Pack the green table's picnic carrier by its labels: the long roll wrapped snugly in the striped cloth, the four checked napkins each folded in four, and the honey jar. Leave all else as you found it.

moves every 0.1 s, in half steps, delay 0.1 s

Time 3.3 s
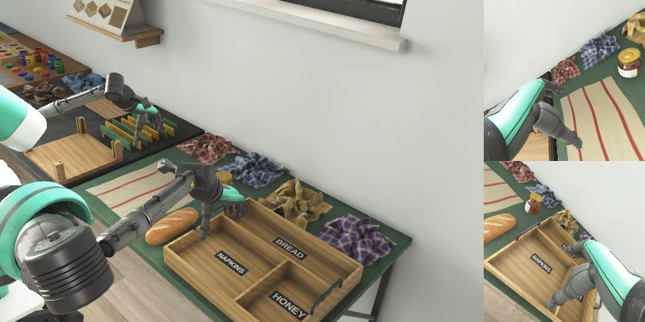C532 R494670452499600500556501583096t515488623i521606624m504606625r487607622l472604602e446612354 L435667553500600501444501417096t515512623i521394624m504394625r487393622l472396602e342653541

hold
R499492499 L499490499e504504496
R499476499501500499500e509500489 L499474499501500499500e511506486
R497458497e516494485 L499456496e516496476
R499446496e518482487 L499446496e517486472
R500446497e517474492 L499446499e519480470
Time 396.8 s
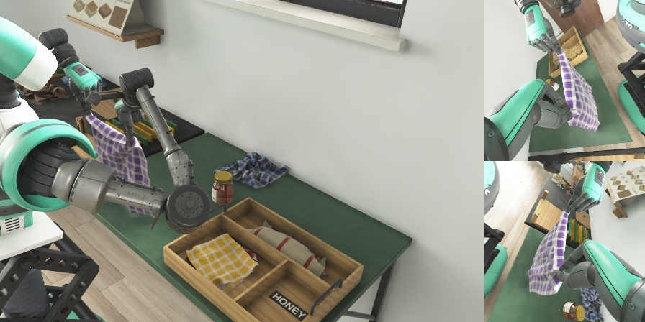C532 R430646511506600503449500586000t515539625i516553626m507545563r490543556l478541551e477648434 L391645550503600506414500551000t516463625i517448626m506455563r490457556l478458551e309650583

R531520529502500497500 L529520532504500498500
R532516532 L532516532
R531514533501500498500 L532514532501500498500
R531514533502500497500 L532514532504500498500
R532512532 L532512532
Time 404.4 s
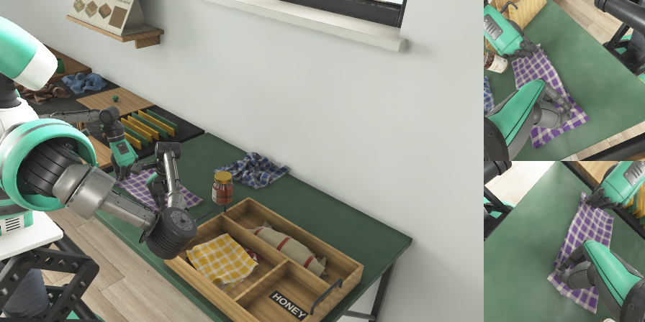C532 R445716526520595476439531572000t515539624i516554626m507544567r490542559l479540554e467669440 L404715565481596520431472567000t516461624i517446625m506456566r490458558l478460553e316670574

R503498495i499514500m500499504r500499505l500500502 L495498504t499512501i498486500m500500503
R503500495i499506500m500500502r500500502l500500502 L495500504i499495500m500500502r500500502
R503500495t500499500i500501500m499501502r500500502 L495500504m500500502r500500502l500500501
R503500495r500500501l500500502 L495498504
R503500495 L495498504m500499502r500500502
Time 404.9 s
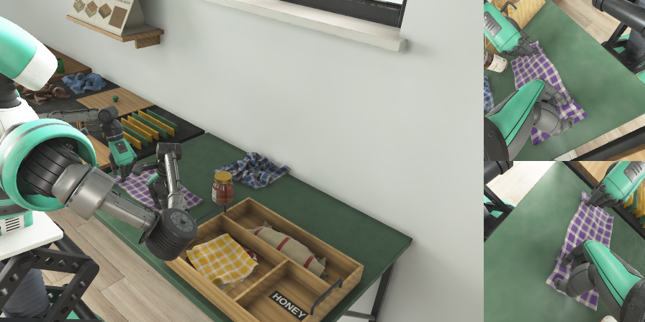C532 R446716525521595477439531573016t515525624i515569625m506543574r490540566l478539558e467669438 L403715566481596520432472568016t515475624i515431625m506457573r490459564l478461559e315669574

R503500495 L495500504
Ri499499500l501500501 Lr500501501
Lr500501501
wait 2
R504492498502500504500 L499492502497500498500
R505482496505500506500 L498482503493500495500
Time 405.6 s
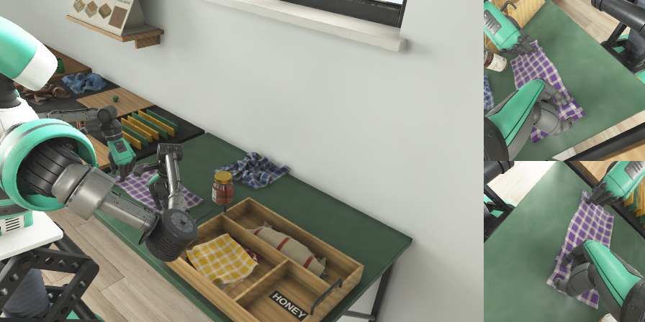C532 R446716524520595476439531573016t515525624i515568625m506544574r490540566l479539560e467668437 L402715567481596520432472568017t515475624i515431625m506456574r490460566l478461559e314669575

R505472496509500508500 L498472503493500493500
R504466498510498510500 L496466502491500492500
R505464503512498511500 L499462502490500490500
R506464509512498511500 L503464499488500489500
R505464513512498511500 L504466498490500490500
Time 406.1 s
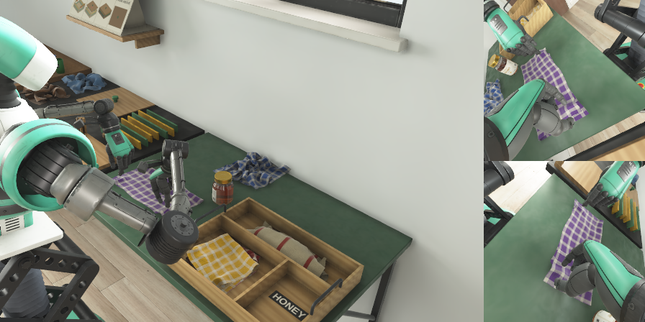C532 R447709524513598484436520574016t515525624i515568625m506544574r490540566l479539560e468666433 L402707567487598513430482570017t515475624i515431625m506456574r490460566l478461559e311667575

R504466515510498510500 L505468496491498492500
R504472512509500508500 L505472496493500493500
R502480508507500505500 L505480496495500494500
R499490504503500502500
hold
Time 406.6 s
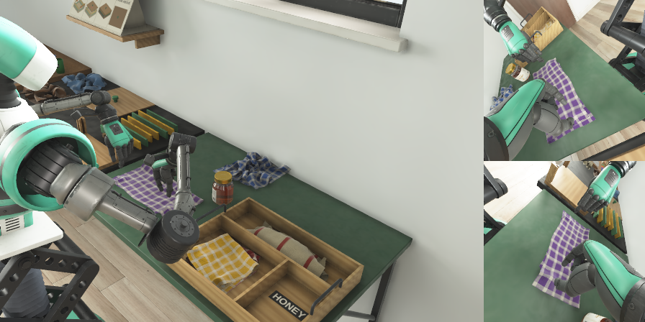C532 R448701527505600493434509575016t515525624i515568625m506544574r490540566l479539560e469665433 L403700566495600505429493570017t515475624i515431625m506456574r490460566l478461559e309666576

R502500501
L500498500
Rt499497500i500503500 Lt500503500i500497500
R502500511502500501500t499496500i500505500 L506500495t500504500i500496500
R505500525t500496500 L515500486498500499500
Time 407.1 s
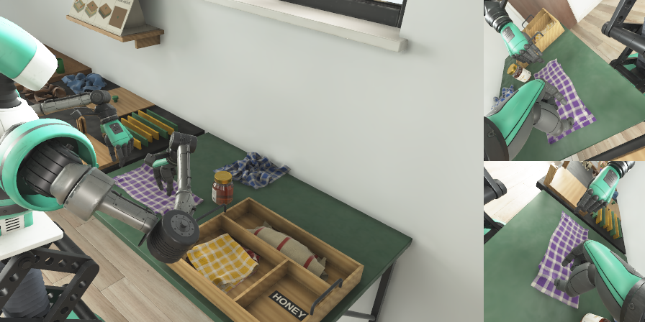C532 R448701528505600494434508575017t515525624i515569625m506544574r490540566l479539560e469665433 L403700566495600505429493570017t515476624i515431625m506456574r490460566l478461559e309666576

R508502542503498502500 L523502477497500498500
R511502554505498503500 L528504473495500497500
R510504560505500503500 L532506468496500495500
R507506561505500503500 L533508467496500495500
R504506561507498505500 L534510465
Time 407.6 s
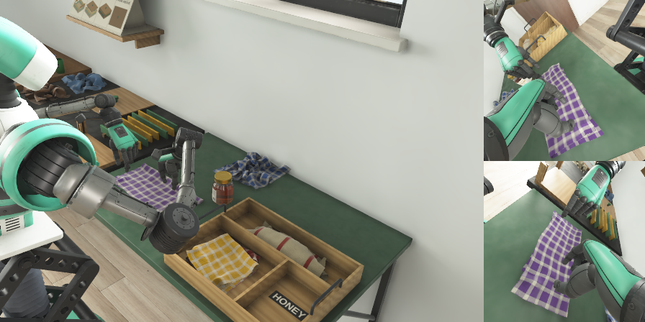C532 R450701538503600496433505574023t515521624i515573625m506544575r490540566l479539560e468667443 L409700561497600502429496570022t514479624i515427625m506456574r490460566l478461559e314669575

R500508560 L535512466498500496500
R495512560 L535514466
R491516559503500499500 L534518465498500499500
R488520557 L534520465
R487526554502498501500 L535522466
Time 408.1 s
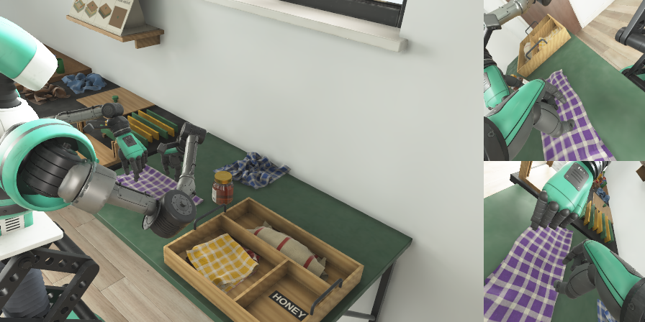C532 R450704554500600499432501574023t515521624i515573625m506544575r490540566l479539560e464668458 L418704552499600500429499571023t514479624i515427625m506456574r490460566l478461559e322674572

R487534547 L530530470
R490540536 L521536476
R494538523501500498500 L513536485
R498530511 L505528493
R499518502 L501516498
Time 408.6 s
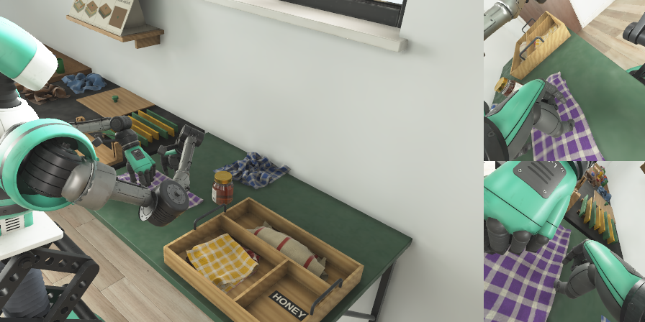C532 R447713567500600500432500573023t515521624i515573625m506544575r490540566l479539560e459669468 L426712544499600500429500571023t514479624i515427625m506456574r490460566l478461559e329678569

hold
hold
hold
hold
R499502494 L498504499500498500500
R498506492500498500500 L498508499
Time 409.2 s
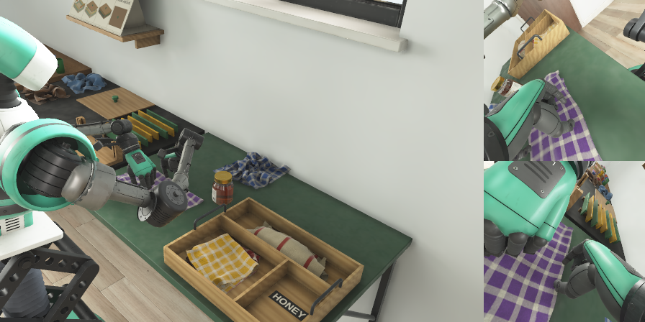C532 R447716567500600500432500573023t515521624i515573625m506544575r490540566l479539560e458670469 L426715544500600500429500571023t514479624i515427625m506456574r490460566l478461559e328679568

R499506494 L500506500
L500502500
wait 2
R500500500 L500500500
R500502500 L500504500
R500506500 L500506500
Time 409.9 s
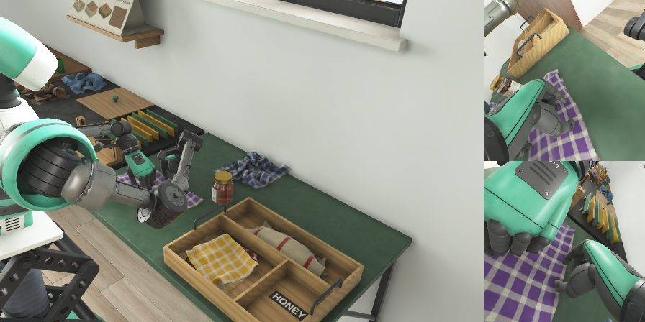C532 R446717566500600500431500572023t515521624i515573625m506544575r490540566l479539560e458670468 L426716544500600500429500570023t514479624i515427625m506456574r490460566l478461559e328679568

R500508500 L500506500
R500508500 L500506500
L500508500t501500500
R501508498 L500508500500500500500t501500500
hold
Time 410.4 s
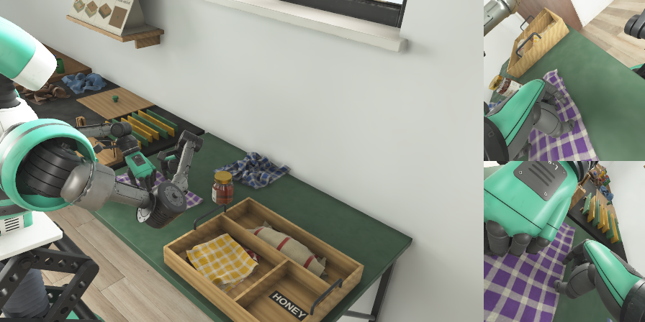C532 R446717566500600500431500572023t515520624i515573625m506544575r490540566l479539560e458670468 L426717543500600500429500570023t514479624i515427625m506456574r490460566l478461559e328679568

hold
Rt500504500i500498500 Lt501497500i500502500
Rt500506500i500495500 L499506502t501495500i500504500
hold
Rt500505500i500495500 Lt501495500i500504500
Rt500505500i500495500 Lt500496500i500505500
Ri500495500 Lt500496500
Rt500505500i500494500 Lt500496500i500505500
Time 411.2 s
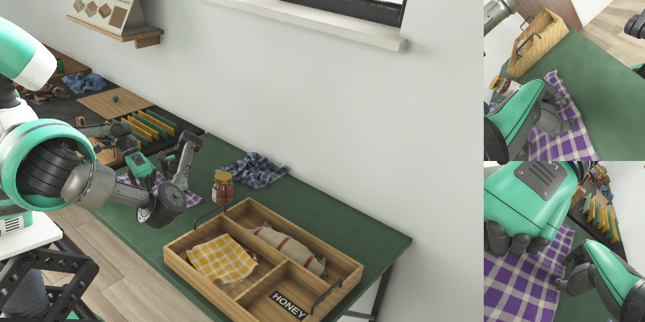C532 R446717566500600501431500572017t515525624i515569626m506544574r490540566l479539560e458670468 L426716544500600500429500570017t515476624i515431625m506456574r490460566l478461559e328679568

Rt500505500i500493500 L500506500t500495500i500505500
R501508498t500505500i500493500 Lt500495500i500505500
Rt500506500i501492500 Lt500495500i500506500
Rt500506499i501491499 Lt501495500i501506500
Rt500506499i501491499 L499506502t501495500i501506500
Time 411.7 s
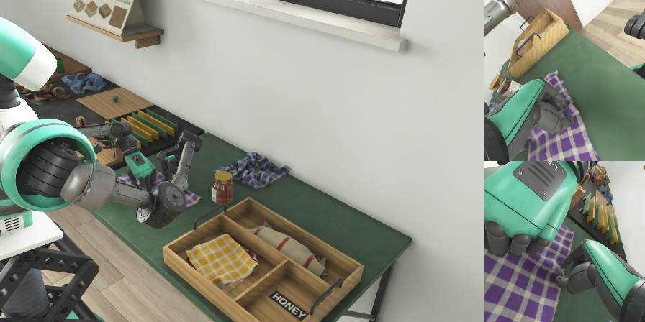C532 R446717566500600501431499572008t515530625i515562626m506544575r490540566l479539560e458670468 L426716543500600500429500570009t515471625i515437626m506456574r490460566l478461559e328679568

Rt500506500i501491499 Lt500495500i501507500
Lt500495500i501507500
Rt500505500i501492498 L499506502500500500500t500494500i501507500
Rt500507500i501491498 Lt500494499i501509498
Rt501504499i501495499 Li501505498
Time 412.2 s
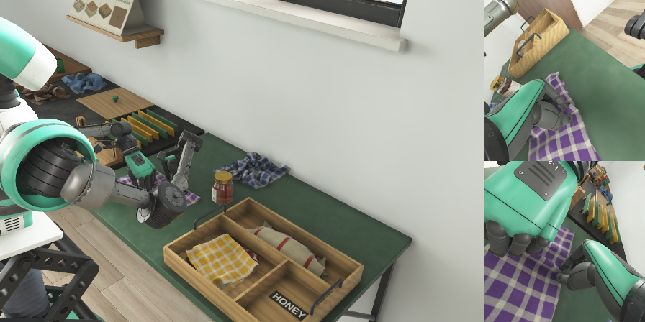C532 R446717566500600501431499572000t515535625i516555627m506544575r490540566l479539560e458670468 L426716543501600500429501570002t515466625i516443627m506456574r490460566l478461559e328679568

Rt501510497i502490497m500500498r500500499l500500499 Lt501491497i502510497m500500499r500500499l501500500
R501508498t502517494i503483494m501500497r500500497l500500497 L500506500t501485495i502514495m500500497r500500497l501499498
Rt502521492i504480491 Lt502480493i503519492
Rm500500497r500500497 Lm500500497r500500497l501500497
Ri503481492m500500497r500500497l501501498 Lm500500497r500500497l501500498
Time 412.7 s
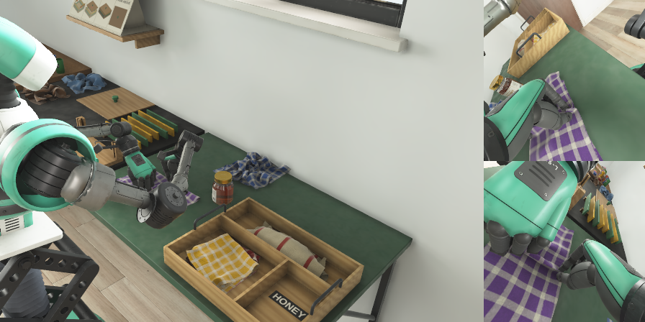C532 R446717566500600500431500572000t515537625i517551626m506544572r490540564l479539557e458670468 L426716544500600500429500570000t515463625i517449626m506456572r490460564l479460558e328679568

Rm500500497l501501498 Lm500500497l501500498
Rm500500497r500500497l501501498 Lm500500497r500500497l500500498
R501508498m500500497r500500497l500500498 L498506499m500500497l500500498
Rm500500497l500500498 Lm500500497r500499497l500500498
Rm500500497r500501497l500500498 Lm500500497r500499497l500499498
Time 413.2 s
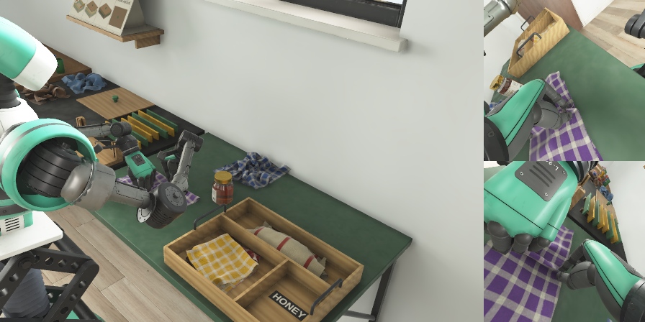C532 R446717566500600501431500572000t515537625i517551625m506544568r490540560l479540554e458670468 L426716544501600500429500570000t516462625i518448626m506456568r490460560l479460554e328679568

Rm500500497l500501498 Lm500500497l500499498
Lr500499498
Rm500501498r499501499l500501499 Lm500499498l500499499
Rl500501499 L498508499r500499499l500499499
Rr499501499 Lr500499499
Rr500502499 L498506499
R501510498 Lr499499499
hold
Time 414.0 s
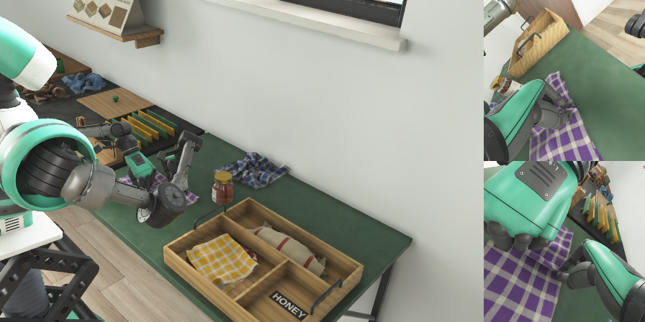C532 R446717566500600501431500572000t516537625i518551625m506545563r490543556l478542551e458670468 L426716544501600500429500570000t516462625i518448626m506455563r490458556l478458551e328679568

R501508498
Lr500499500
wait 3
R501502498 L498500499
R501494498 L498492499
R501482498 L500480500
R500470500 L500470500
R500466500 L500466500
R500466500 L500466500499500502500
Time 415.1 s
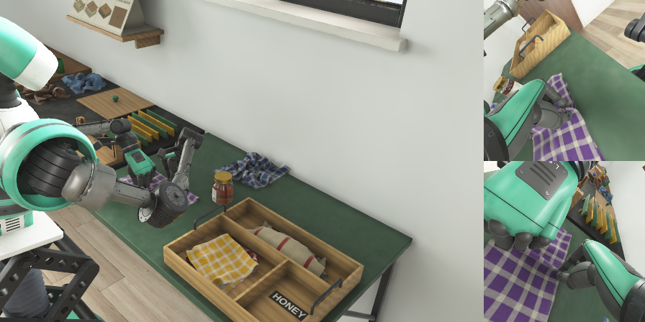C532 R446714566500600500431500572000t516537625i518551625m506545563r490543556l478542551e459670468 L426713544500600500429500570000t516462625i518448626m506455563r490457556l478458551e328678568

R500466500 L501468498
R500468500497502501500 L501470498
R500474500 L500474500
R499480502500500500500 L500480500
L500490500
